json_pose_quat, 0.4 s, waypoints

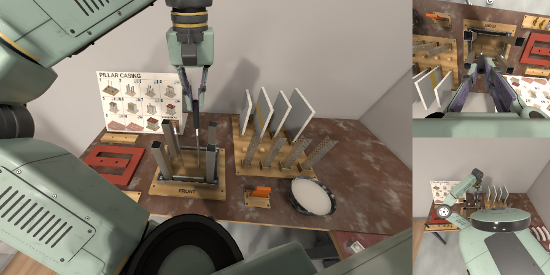R 543 -91 331, 0 0 -100, 27 96 0, 15. Base. Head -17 47. Camera 232 -24 529, 65 -20 -73, -30 -95 0
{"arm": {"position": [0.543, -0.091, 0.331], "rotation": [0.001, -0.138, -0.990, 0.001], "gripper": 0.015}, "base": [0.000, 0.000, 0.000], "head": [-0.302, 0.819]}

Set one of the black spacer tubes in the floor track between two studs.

{"arm": {"position": [0.543, -0.090, 0.214], "gripper": 0.009}}
